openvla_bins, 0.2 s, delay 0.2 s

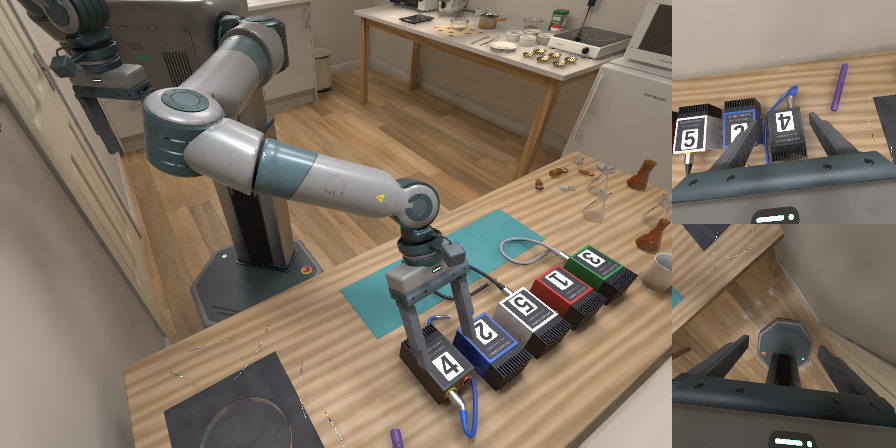R -404 -153 738, 3 74 67, -97 -14 20, 128. L 188 206 603, 30 92 26, -85 38 -38, 92. Camera 672, -4 -74 -67

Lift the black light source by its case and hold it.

128 128 128 128 128 128 255 129 138 136 128 128 128 183
